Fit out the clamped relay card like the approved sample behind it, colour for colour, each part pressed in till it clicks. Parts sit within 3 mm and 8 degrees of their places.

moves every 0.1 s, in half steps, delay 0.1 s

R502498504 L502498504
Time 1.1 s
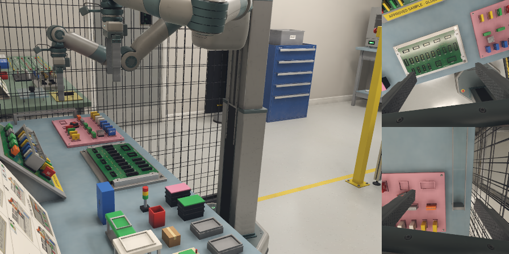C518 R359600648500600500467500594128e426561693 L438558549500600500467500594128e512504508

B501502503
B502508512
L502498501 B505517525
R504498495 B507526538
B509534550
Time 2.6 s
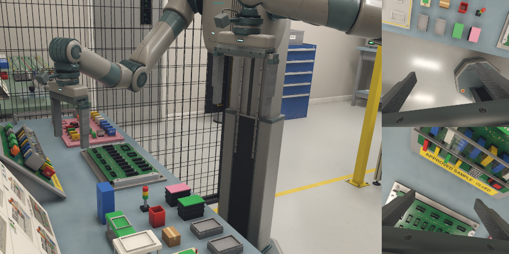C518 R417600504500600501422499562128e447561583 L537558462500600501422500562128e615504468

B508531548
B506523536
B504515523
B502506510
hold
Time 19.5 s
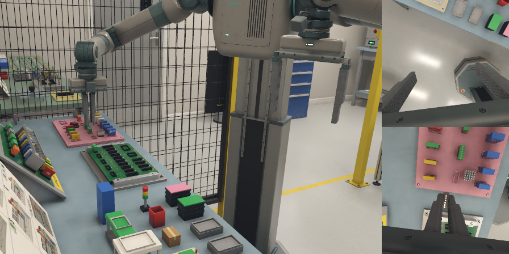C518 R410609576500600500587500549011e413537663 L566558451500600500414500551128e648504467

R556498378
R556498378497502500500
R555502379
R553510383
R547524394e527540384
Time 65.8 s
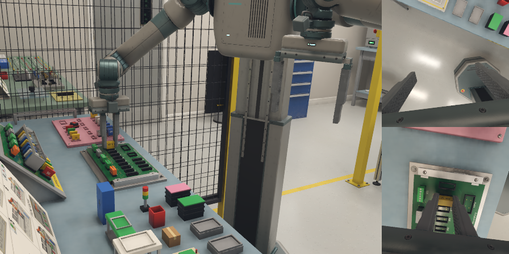C518 R433620553499600499587501548028e422561638 L567557452500600500414500551128e648504467

R501512506
R500496503
R502492501
hold
hold
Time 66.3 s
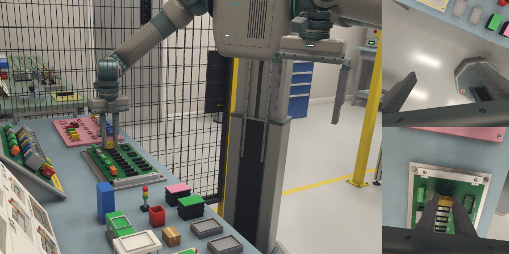C518 R433620553500600500587500549028e422561637 L566558451500600500414500551128e648504467

hold
hold
R502498501500500500500
hold
hold
hold
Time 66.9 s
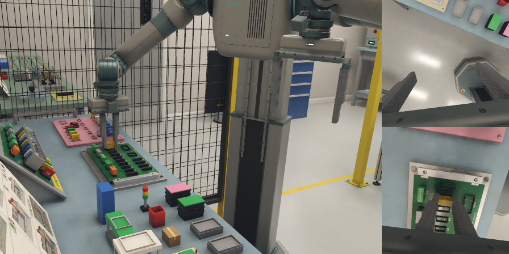C518 R433620553500600500587501549028e422561637 L566557451500600500414500551128e648504467

hold
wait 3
R502498501500500500510
R502498501500500500508
hold
R498482506
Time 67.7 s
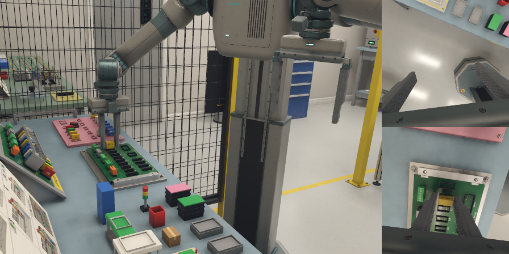C518 R433620553500600500587500549036e422561637 L566558451500600500414500551128e648504467

R496456512
R487444538500502500500
R476456574
R468476605
R462490621500500500503
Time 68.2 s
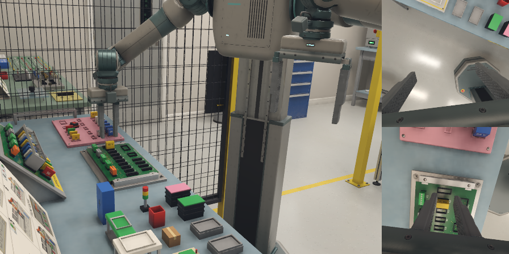C518 R430612560499600500588501548036e419557642 L566558451500600500414500551128e648504467

R461496622
R461498622
R460498619e479372604
R463498619
R465498610
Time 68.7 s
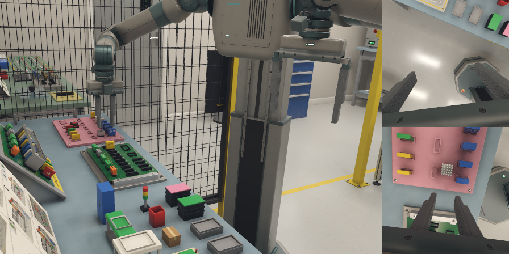C518 R421612587499600499588501548039e415536669 L566557452500600500414500551128e648504467

R469498601
R473498589
R471498588e459302461 Le498500499
R471496595e469312443
R467496604e484340444
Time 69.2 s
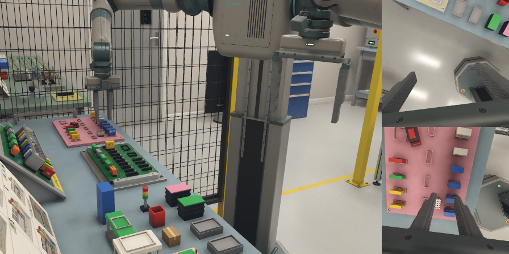C518 R414612608499600500588501548039e407496675 L566557452500600500414500551128e648504467

R465498613
R468508605
R476518584
R483520554
R492514529
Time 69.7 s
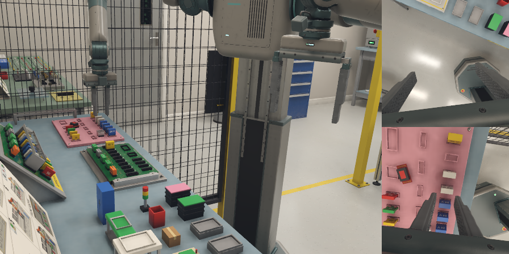C518 R407614629500600499588501548039e406470667 L566557452500600500414500551128e648504467

hold
R503500502
hold
hold
R503506500500498500500
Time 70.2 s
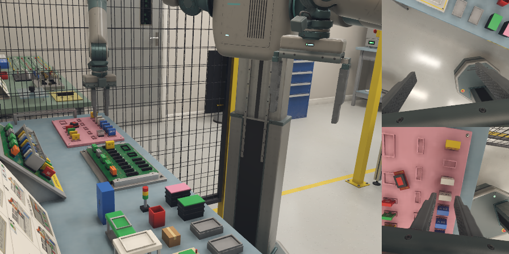C518 R407615631500600500588500548039e406471667 L566558451500600500414500551128e648504467

R504518498
R504532498
R503540500
R502532501
R502520501
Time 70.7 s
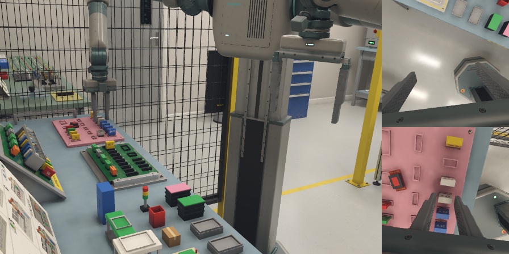C518 R407621630500600500587500549039e406477670 L566557451500600500414500551128e648504467

R502506501502500501500
hold
hold
R503498502500500500461
hold
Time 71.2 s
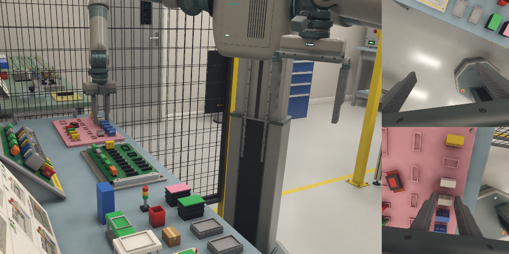C518 R407623630500600500587500549039e406481671 L566557451500600500414500551128e648504467

hold
R502498501
R503494500
R503472500
R504446495
R512426469e498432469
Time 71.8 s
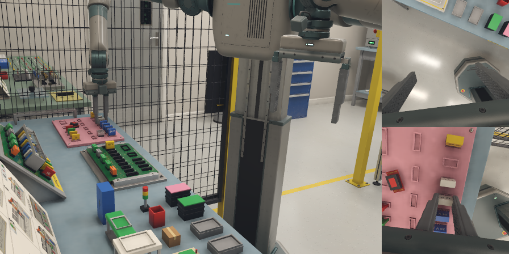C518 R407622630500600500587500549028e406480670 L566557452500600500414500551128e648504467

R526426437e497452473
R538444404
R543466390
R539486398
R532494415
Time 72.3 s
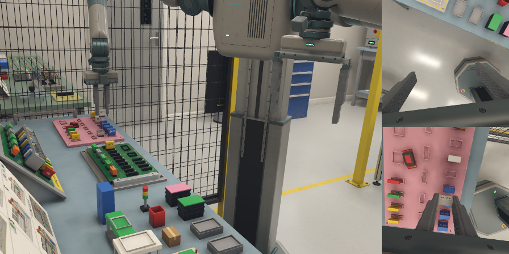C518 R412609616500600501587500549028e405474667 L566558451500600500414500551128e648504467

R527498428
R527498428e538702550
R529498422
R533498410
R539498395
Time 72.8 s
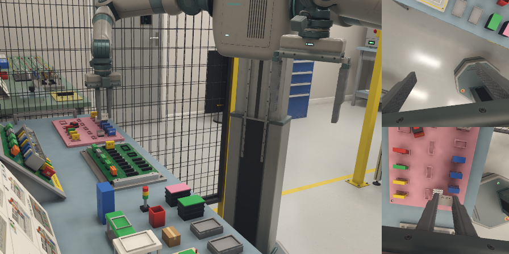C518 R418608599500600500587500548028e410510677 L566557452500600500414500551128e648504467

R542498384
R544498378
R546498375
R546498375
R546498378
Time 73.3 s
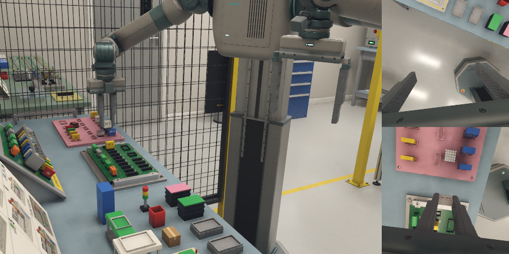C518 R426609574500600501587499549028e416546658 L566558451500600500414500551128e648504467

R544508381
R541520389
R530536418
R517546456
R507538487
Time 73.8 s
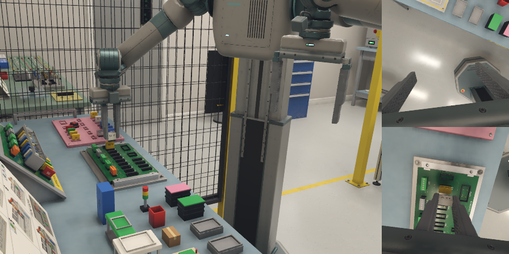C518 R435612549500600501587499549028e422562630 L566558451500600500414500551128e648504467

hold
hold
R499500502
hold
hold
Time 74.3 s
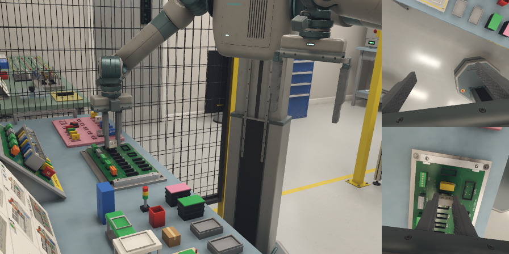C518 R436617547500600500587500549028e424564629 L566557452500600500414500551128e649504467

R502504501
R500510503
R500518503
R499522504
R501528506
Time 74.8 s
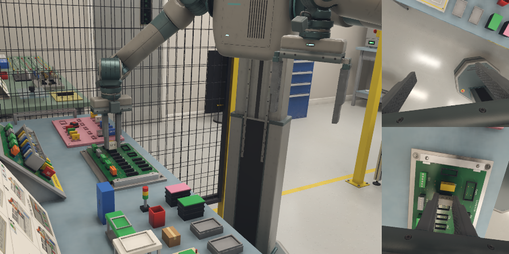C518 R436618547500600500587500549028e424565630 L566558451500600500414500551128e649504467

R501532508e503504510
R501534508
hold
R501518506
R500500503
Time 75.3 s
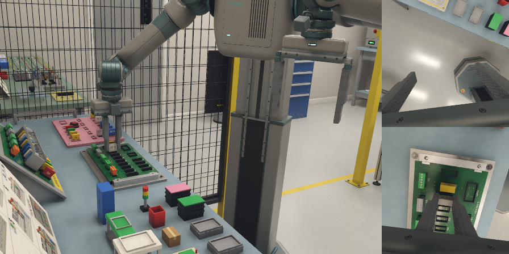C518 R436620547499600500587501549028e424564630 L567558452500600500414500551128e648504467

R500496500
hold
hold
hold
hold
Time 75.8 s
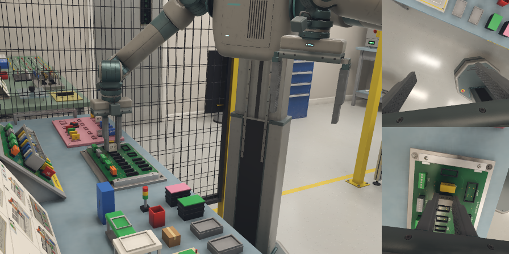C518 R436620547500600500587500549028e424565630 L566558451500600500414500551128e648504467

R497468510
R494444523
R483428557
R476444591
R468468615
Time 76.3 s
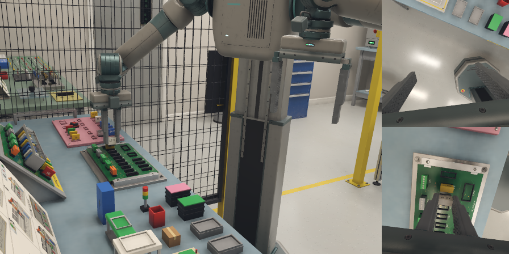C518 R435613550500600500587500549028e421562633 L566558451500600500414500551128e649504467

R464484625498500499510e473424629
R463494626e477410631
R463498626e479394631
R465500627e483378623
R466498626e482358610
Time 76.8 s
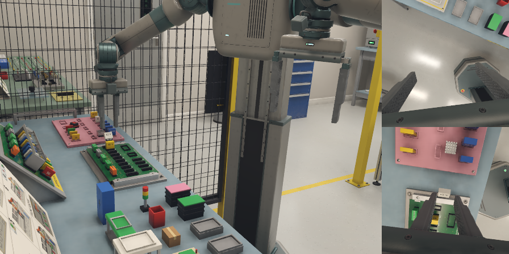C518 R427609576500600499587501549038e416545660 L566557452500600500414500551128e648504467

R469498611e479350584
R474496594
R477498582
R478502578
R480506575e461320455 Le498500499
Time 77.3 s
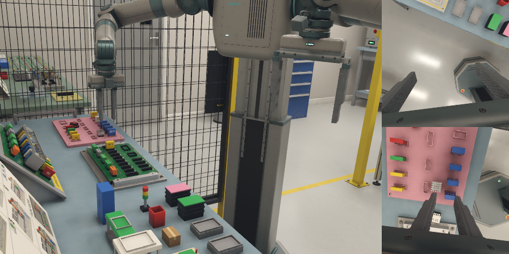C518 R420609599500600499587501549038e411511678 L566557452500600500414500551128e648504467

R479510574e473350448
R483520562e490422473
R489532546e499488494
R498534526e503528510
Re503528510
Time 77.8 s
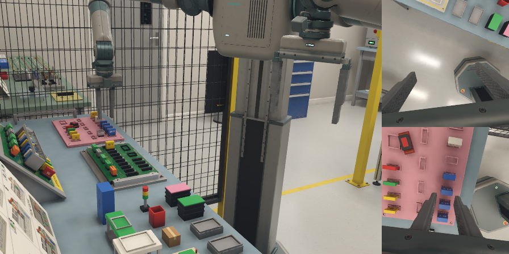C518 R416613613500600499587500549038e405483670 L566558451500600500414500551128e648504467

R501506506
hold
hold
hold
R502498501
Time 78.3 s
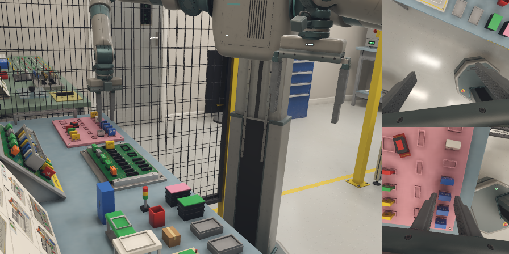C518 R416616614500600499587500549038e406485671 L566558451500600500414500551128e648504467

R502504501
R501518498502502501500
R501532498
R503536500
R502530501
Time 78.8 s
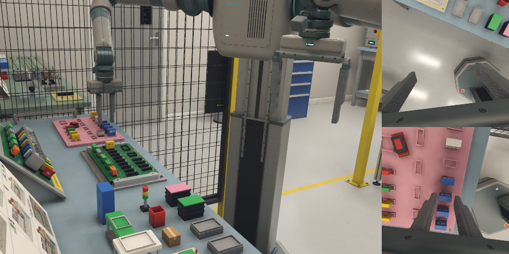C518 R416618614500600500588500548038e407491674 L566557451500600500414500551128e648504467

R502520501
hold
R503502500
hold
hold
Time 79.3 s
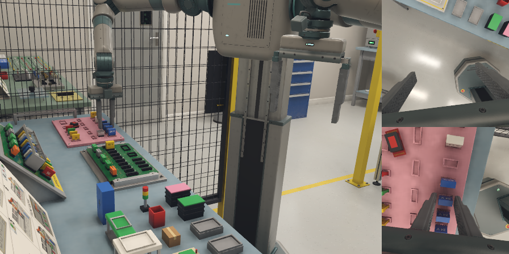C518 R416623614500600500588500548038e408499676 L566557451500600500414500551128e648504467

R502498501500500500462
hold
hold
hold
R502490501
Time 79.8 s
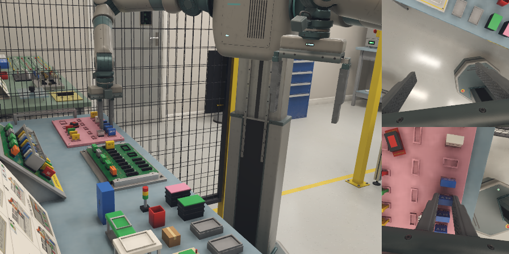C518 R416623614500600500588500548028e408499677 L566557451500600500414500551128e648504467

R502466501
R504442491
R514426463
R524430436
R529450419
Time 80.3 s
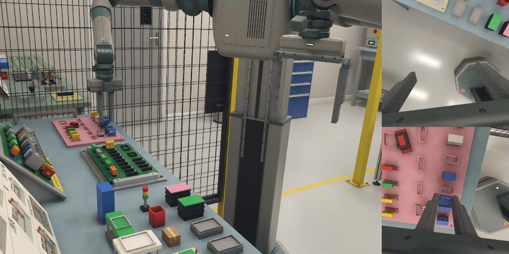C518 R417614610500600500588500548028e406490673 L566557451500600500414500551128e648504467

R529472419
R529486419
R531494409
R536498395
R538500382
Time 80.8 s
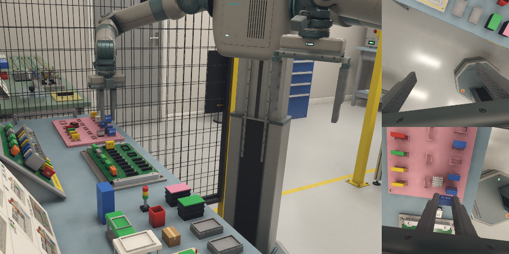C518 R423608592500600500588500548028e413522676 L566557452500600500414500551128e648504467

R541498374
R543496373e511606365
R543498376e509582361
R542498377
R542500377
